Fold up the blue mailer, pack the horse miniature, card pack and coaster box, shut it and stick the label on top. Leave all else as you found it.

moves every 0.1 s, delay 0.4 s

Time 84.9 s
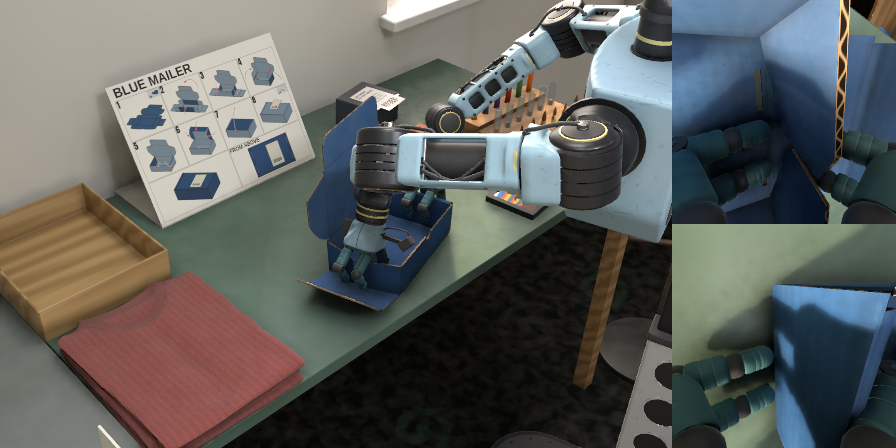C535 R544748605479590463456457421015t519485607i519516606m481516606r481485607e617658646 L511748554482593469455464419021t519519609i519482608m481482608r481519609e519652511

R500494499500500499500t500492502i500507502m500508502r500492502e499492502 L502506503501500499500i500476508m500477508
R499486498503500498500t500495502i500507503m500508503 L504502504503500498500i500475508m500476508
R499476498507500496500i500507503m500507503r500497501 L505499504505500496500i500475508m500476508
R499467498510500494500i500504502m500503502 L506495502507500495500t500502500i500474506m500474506r500503500
R500461498513500493500i500501501 L507491500511500493500t500502500i500476505
R500458498514500492500 L508485498516500491500i500480503m500481503
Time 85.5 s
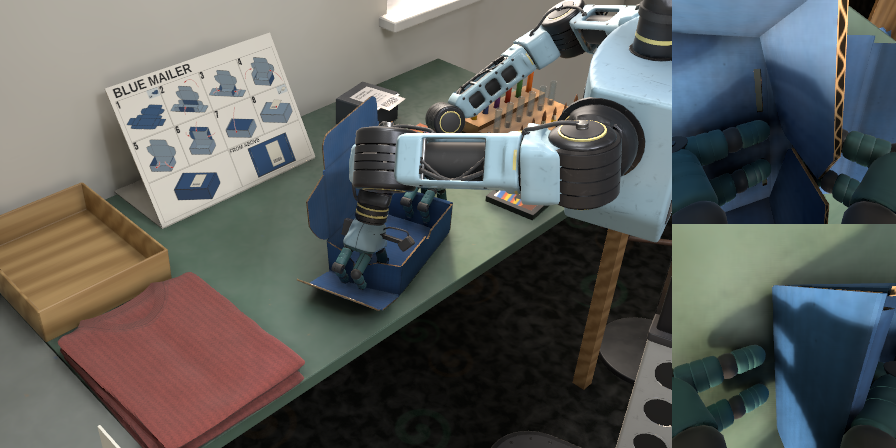C535 R545748605479590462456457421026t519478608i519520607m481520607r481478608e617658646 L511748554482594469454465418025t519522610i519481609m481481609r481521609e519652510

R500456498516500491500 L508480496519500489500i500484500m500485500
R498456495517500490500t500496503i500503503m500503503r500496503e477470493 L508473494522500488500i500498496m500500496e487483447
R490465485516500491500t500485514i500517517m500516517r500483518e464475484 L508461493523500487500i500507493m500507493
R481476476515500491500t500486518i500517519m500517519r500482519e454482475 L506451491523500487500i500508493m500507493
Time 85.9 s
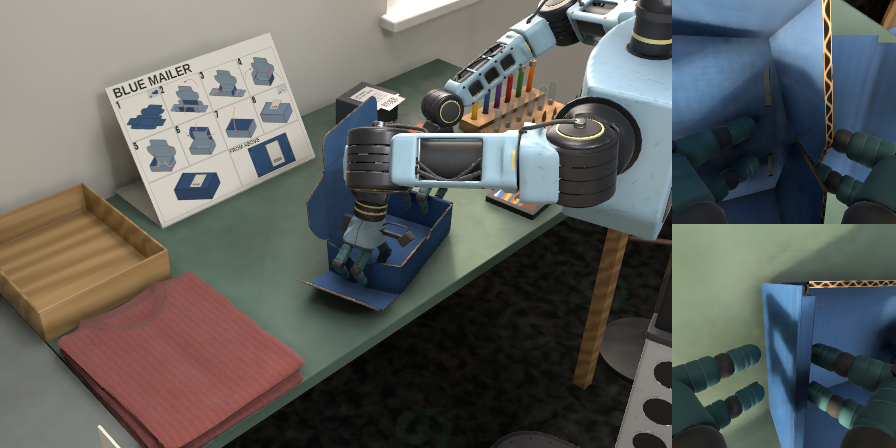C535 R544740605483594470454466418034t519475609i519525610m481525610r481476609e615651648 L512746556487596477453474416039t519524610i519469614m481469614r481524609e517650505

R474488469513500492500e447492466 L499450483524500485500m500505496
R472496467512500493500t500495507i500506506e450498463 L491457474526500484500m500502498
R477510470t500496503e458506465 L483465465528500483500i500501499
R484524476t500497501 L479473459528500484500
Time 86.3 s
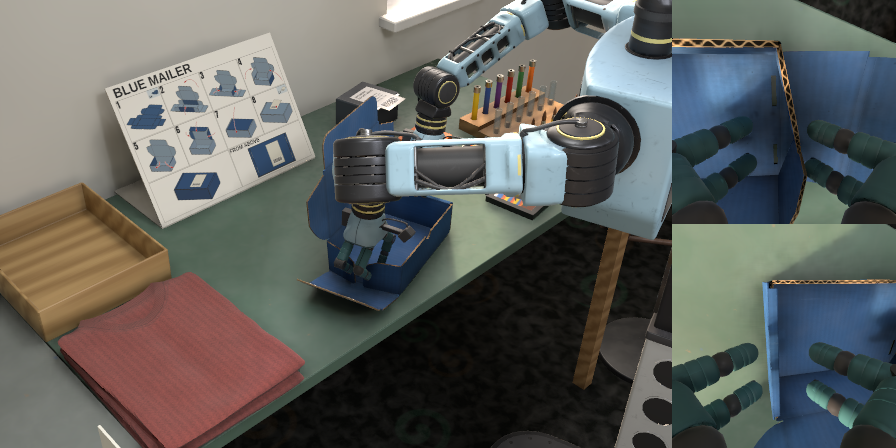C535 R543727604492599485452483414043t519470615i519529615m481529615r481471614e609642646 L514739555498600498451497413039t519525610i519470614m481470614r481525610e513645490

R490534482 L473483451521500489500
R494538487 L469493445513499494500
R497538492 L467506441
R499537496 L467517442
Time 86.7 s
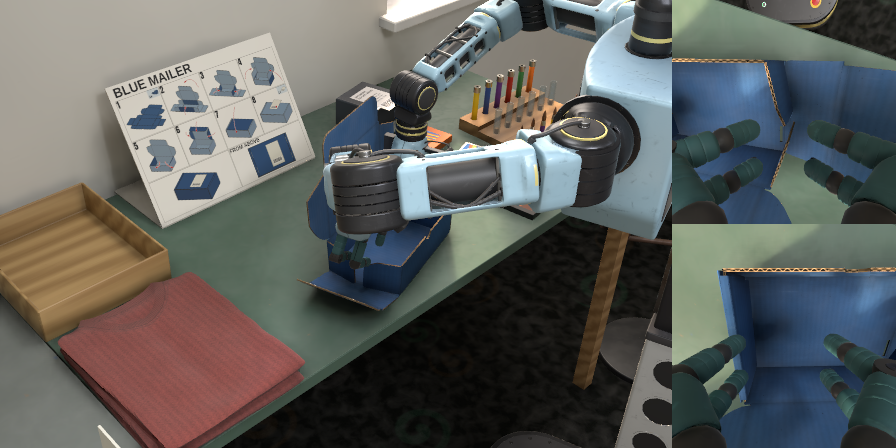C535 R536725595500600498451498413068t519458629i519543629m481543629r481457628e594640636 L513725550514596523453527416034t519525610i519475610m481475610r481525610e514641467

R500535498 L472528448
R501532500 L478537458e503508497
R501523500 L487542474
R502514501 L495542489
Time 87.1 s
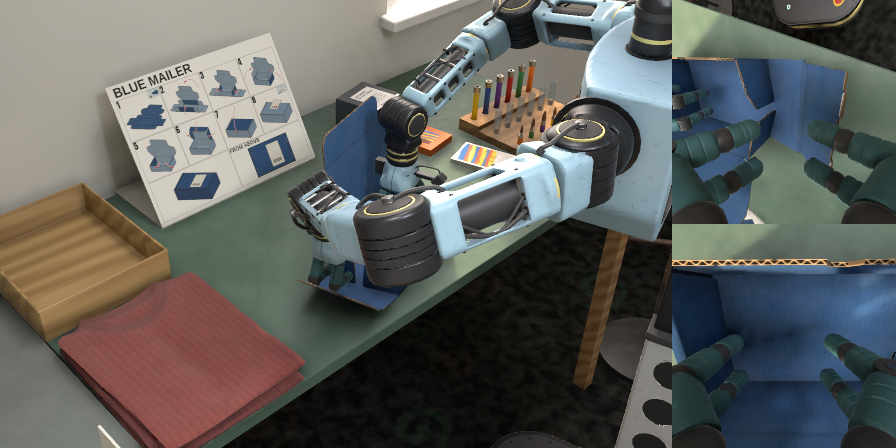C535 R533735590501600500451500413070t519457629i519543629m481543629r481457629e589646630 L505721535522589541456546423034t519525610i519475610m481475610r481525610e522643448

L500532497
hold
hold
R502507501 L501502501500500500500
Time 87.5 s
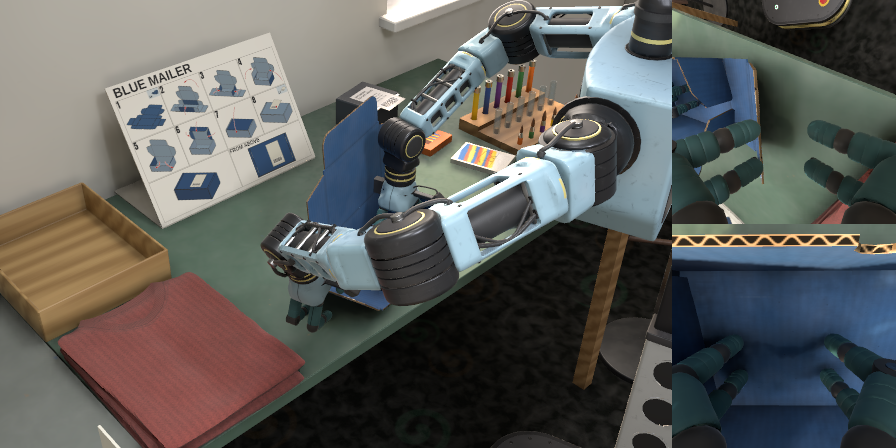C535 R532745589501600500451500413070t519457629i519543629m481543629r481457629e588652627 L497731521523588541457547423034t519525610i519475610m481475610r481525610e524645444

hold
Rr500500501
hold
L501501503
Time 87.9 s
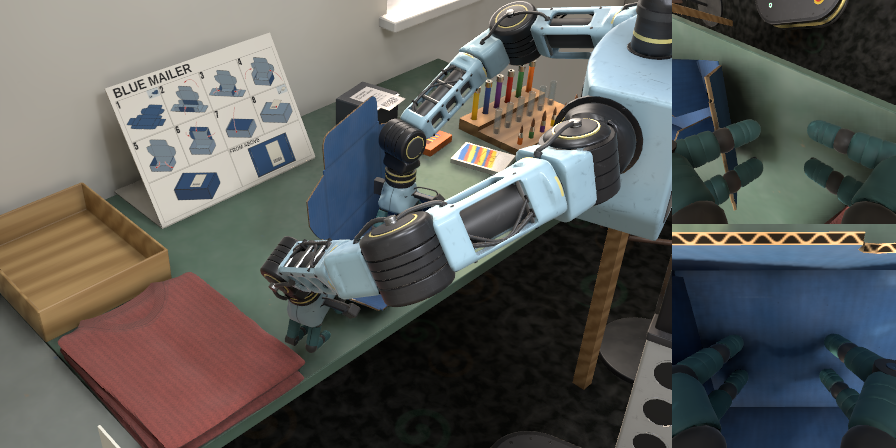C535 R532745589500600499451500413070t519457629i519543629m481543629r481457628e588652627 L497739520523588541457547423034t519525610i519475610m481475610r481525610e523648447

R502508501t500501501 L506509511498500501500
R502509501r500501501 L511518521496500502500
Rm500501501 L517521530495500503500
L520520535495500503500
L520513536496500503500e488505527
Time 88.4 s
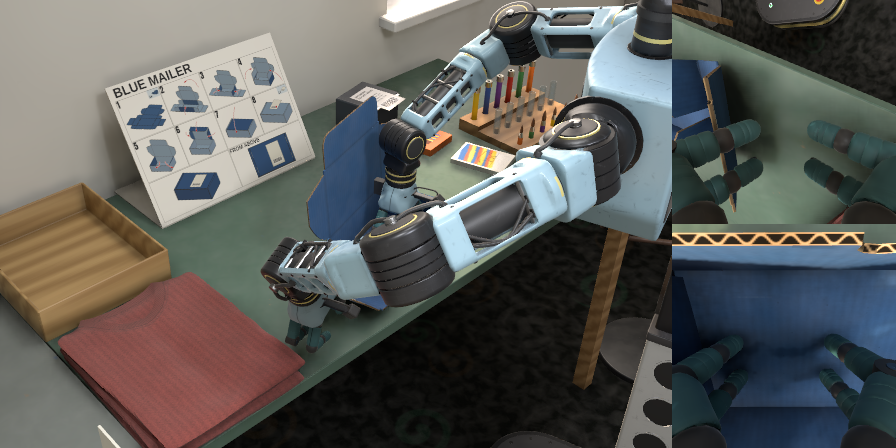C535 R532745589500600500451500413070t519457629i519543629m481542629r481457629e588653627 L497739520523588541457547423034t519525610i519475610m481475610r481525610e523648447

Rm500502501 L519507534e490501523
L517498530500500500500
Ri500500501 L515490526503500499500i500500501
L514483524504500498500
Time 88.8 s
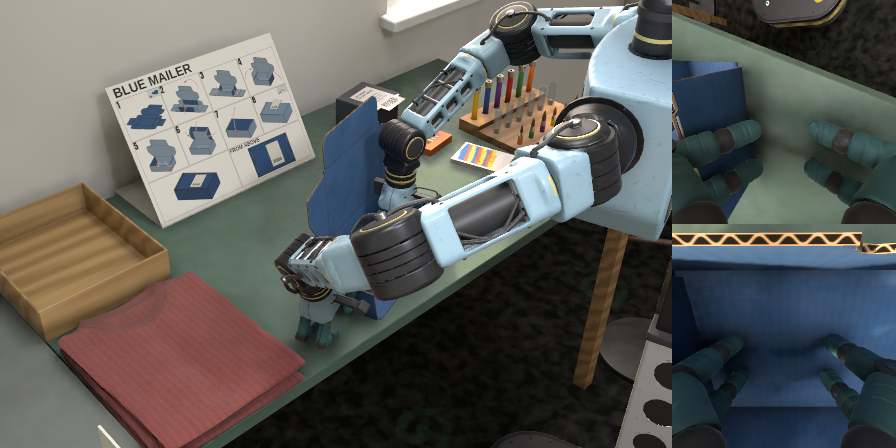C535 R532745589500600500451500413070t519457629i519543629m481542629r481457629e587653626 L501745528521590537456543421034t519525610i519475609m481475610r481525610e520651453

L515478526505500497500
Rr500502500 L516476529i500493504m500494504
Rt500503500m500504500r500503500 L517477529i500491505m500492505
L515482527i500490505m500492505
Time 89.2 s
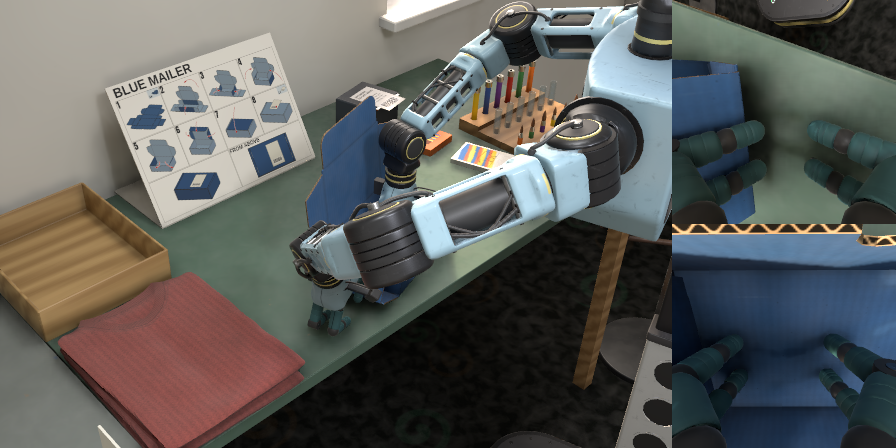C535 R532745589500600500451500413070t519456629i519542629m481542629r481456629e587653626 L506745536521590538456543421030t519525610i519479607m481479607r481525610e518651458

L513486524i500492503m500494503
R502509501 L511486521i500494502m500495502e495493511
L511484520m500497501e495492511
L513485523e495492512
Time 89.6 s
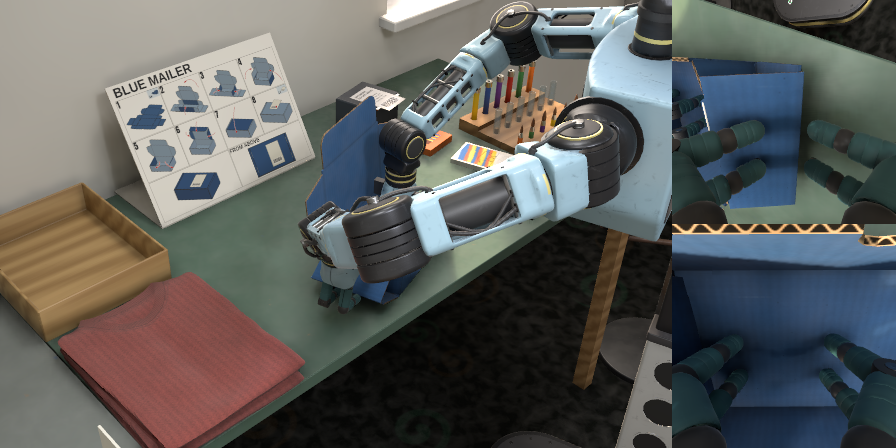C535 R532745589500600500451500413070t519457629i519543629m481543629r481457629e588653627 L510738544523588541457547423032t519525610i519477609m481476609r481525610e517649459

L514487525i500497500m500499499
L515496526t500501502i500498500m500501499
L515506526i500498499m500502498
L512518522t500503503i500499499r500501502
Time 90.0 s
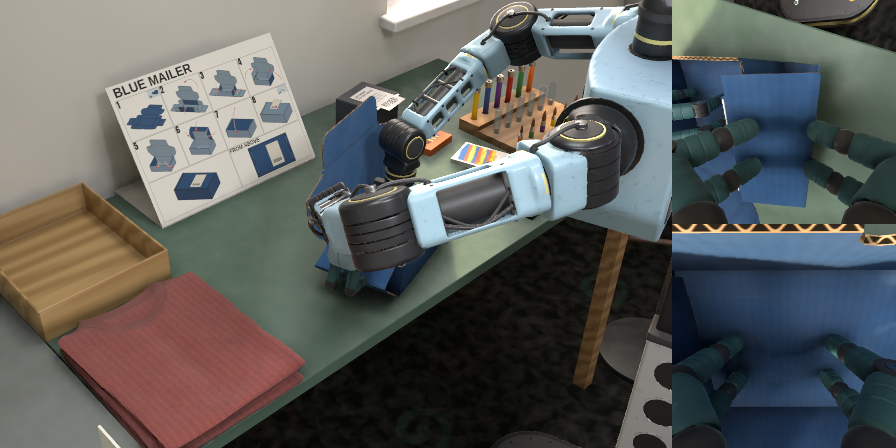C535 R532745589500600500451500413070t519457629i519543629m481543629r481457629e588653627 L513732549523588541457547423035t519524608i519473611m481473611r481524609e516647462

L509528516r500503503
L506538511t500506504i500499499r500506504
R498501502 L498502502500500500500i500501498m500502499r500507505
Lt500514505i500501498r500502501
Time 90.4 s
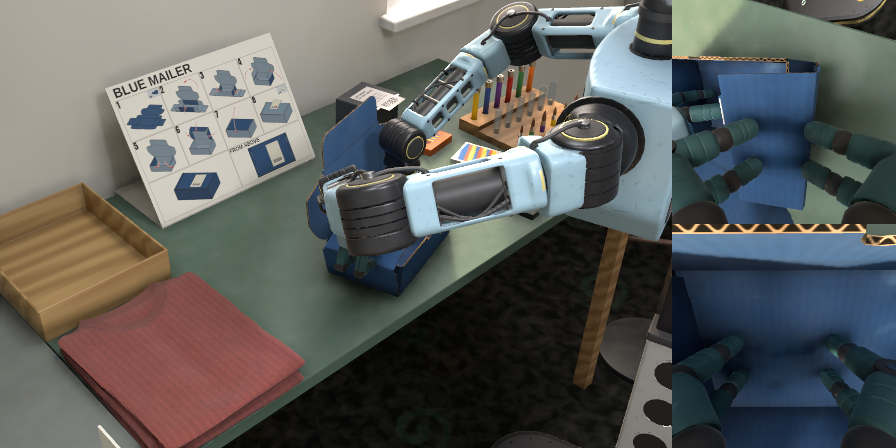C535 R532745590500600500451500413070t519457629i519543629m481543629r481457629e587653626 L517729556523589540457546423032t519521607i519473611m481474610r481522607e514646466

Ri500498501 L497499500501500501500t500516506i500502499m500502500r500499499
Ri500498500 Lt500518506
Rm500499500 Lt500520506
Rt500500501m500498500r500500501 Lt500517505
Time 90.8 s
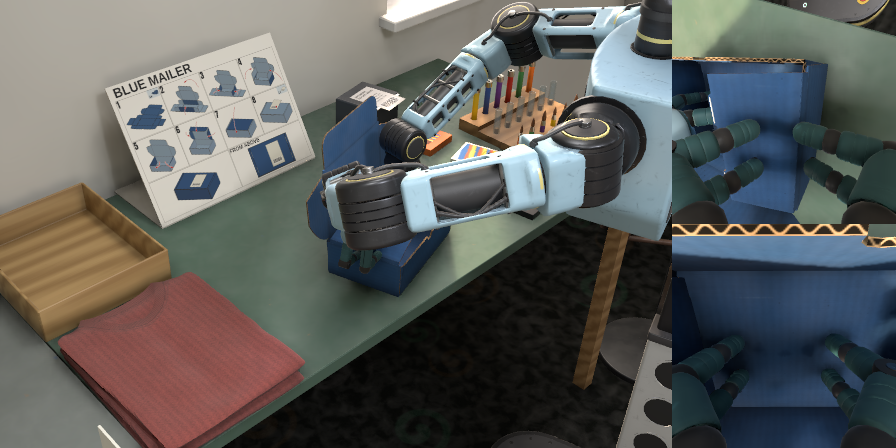C535 R532745590500600500451500413070t518458629i519544629m481544629r481458629e587653626 L518730558524589539457546422023t519514606i519475609m481475609r481525610e514646470

R500502501i500498500 Lr500499500
Rt500499500 Lt499513505r500498499
Ri500500499 Lt499513506m500499501r500497499
R501503501i500501500 L500505502500501501500t500517507i500497502m500495503r500500501
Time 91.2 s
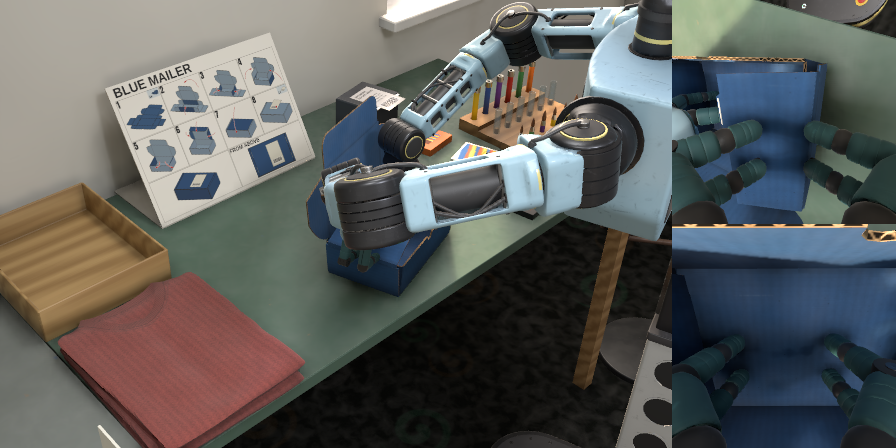C535 R532745590501600500451500413069t519458629i519543629m481545629r481458629e587653626 L518728558523589538457545422031t519523608i519476609m481478609r481525609e514646469

R501508501r500500499 L500504501495501505500t500518508m500494504r500501502
R501512501 L500503500490501509500t501520508i500496503m500492504r500502503
R501513501 L499504499490501509500t501522508i500496503m500492504r500503503
L499505499492501507500t501521507m500493504r500502503
